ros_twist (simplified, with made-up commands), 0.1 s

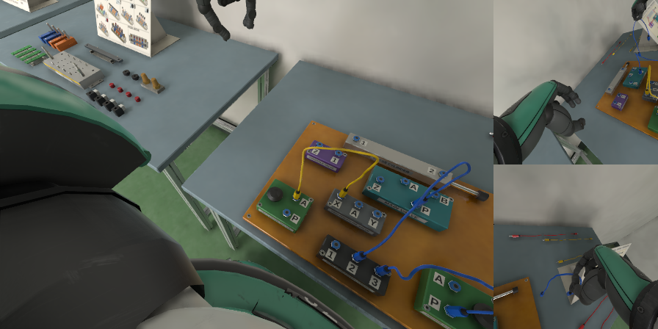R 532 -368 1081, 7 3 -100, 67 -74 2, 0, tips 17 39 107, 19 52 108, 6 45 62, -10 43 56, -22 41 51. L 431 310 1134, 12 -28 -95, -81 52 -26, 31, tips 15 -24 124, 24 -70 126, 6 -70 126, -10 -40 66, -21 -39 60. Base. Head 35 52. Camera 101 43 1314, 43 35 -83, 57 -82 -5

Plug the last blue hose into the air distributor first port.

right_twist: {linear: {x: -0.013, y: 0.029, z: 0.198}, angular: {x: 0.00, y: -0.10, z: 0.44}}
right_gripper: {position: 0.000}
right_thumb: {thumb_x: 0.000, thumb_y: 0.000, thumb_z: 0.000}
right_index: {index_x: 0.000, index_y: 0.000, index_z: 0.000}
right_middle: {middle_x: 0.000, middle_y: 0.000, middle_z: 0.000}
right_ring: {ring_x: 0.000, ring_y: 0.000, ring_z: 0.000}
right_little: {little_x: 0.000, little_y: 0.000, little_z: 0.000}
left_twist: {linear: {x: 0.000, y: 0.000, z: 0.000}, angular: {x: 0.00, y: 0.00, z: 0.00}}
left_gripper: {position: 0.031}
left_thumb: {thumb_x: 0.000, thumb_y: 0.000, thumb_z: 0.000}
left_index: {index_x: 0.000, index_y: 0.000, index_z: 0.000}
left_middle: {middle_x: 0.000, middle_y: 0.000, middle_z: 0.000}
left_ring: {ring_x: 0.000, ring_y: 0.000, ring_z: 0.000}
left_little: {little_x: 0.000, little_y: 0.000, little_z: 0.000}
cmd_vel: {linear: {x: 0.000, y: 0.000}, angular: {z: 0.00}}
head: {pan: 0.00, tilt: 0.00}
